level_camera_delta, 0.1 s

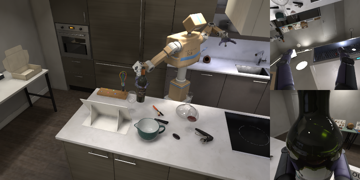R 72 760 1240, 10 14 -99, -100 0 -10, 18, tips 0 -21 144, 0 14 141. L 973 631 1924, -24 7 -97, 95 -20 -25, 126, tips 0 75 146, 0 -74 147. Base. Camera 1190, 1 53 85, 100 -2 0

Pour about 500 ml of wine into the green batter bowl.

R498498502502500500485t500532483i500473490 L499500501 B516513527
